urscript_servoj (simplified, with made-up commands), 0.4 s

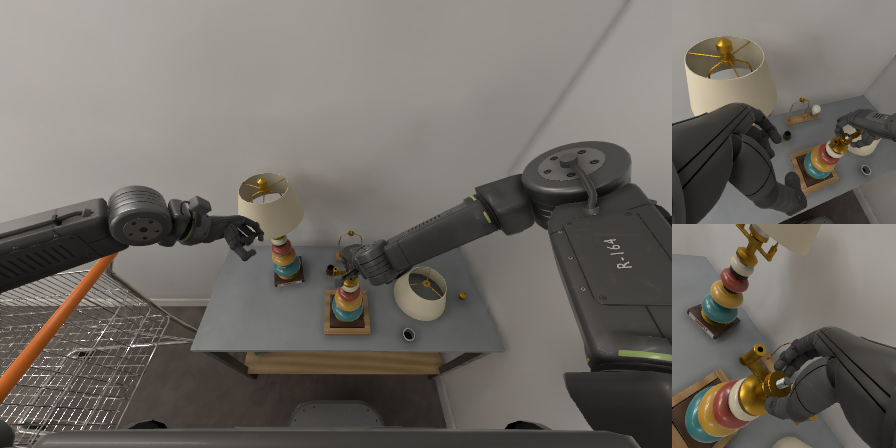R joints 98 23 -131 118 -148 55 -74, 452 -38 312, -1 -1 -100, 95 30 -2, 28, tips 10 18 104, 20 59 105, 6 59 106, -8 34 54, -18 33 49. L joints 92 78 -98 132 87 -45 71, 411 163 472, -25 -64 -72, -95 3 31, 23, tips 13 -15 91, 14 -64 91, 5 -37 63, -8 -33 55, -18 -33 50. Torso joints 929. Base. Head 0 48. Camera 133 2 857, 67 0 -74, 0 -100 0
right: servoj([1.7096, 0.4059, -2.2894, 2.0610, -2.5805, 0.9581, -1.2890])
right: rq_move(166)
right: set_thumb([0.010, 0.018, 0.104])
right: set_index([0.020, 0.059, 0.105])
right: set_middle([0.006, 0.059, 0.106])
right: set_ring([-0.008, 0.034, 0.054])
right: set_little([-0.018, 0.033, 0.049])
left: servoj([1.6057, 1.3556, -1.7051, 2.2952, 1.5260, -0.7877, 1.2453])
left: rq_move(181)
left: set_thumb([0.013, -0.015, 0.091])
left: set_index([0.014, -0.064, 0.091])
left: set_middle([0.005, -0.037, 0.063])
left: set_ring([-0.008, -0.033, 0.055])
left: set_little([-0.018, -0.033, 0.050])
set_torso([0.929])
set_base([0.000, 0.000, 0.0000])
set_head([0.0010, 0.8360])

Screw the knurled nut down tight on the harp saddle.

right: servoj([1.5596, 0.4764, -2.1173, 2.0661, -2.5868, 1.1351, -1.3534])
right: rq_move(224)
right: set_thumb([0.013, 0.023, 0.105])
right: set_index([0.019, 0.056, 0.106])
right: set_middle([0.006, 0.055, 0.105])
right: set_ring([-0.008, 0.034, 0.056])
right: set_little([-0.018, 0.033, 0.051])
left: servoj([1.6437, 1.3572, -1.7442, 2.2959, 1.5323, -0.7808, 1.2424])
left: rq_move(180)
left: set_little([-0.018, -0.033, 0.049])
set_base([0.000, 0.000, -0.0004])
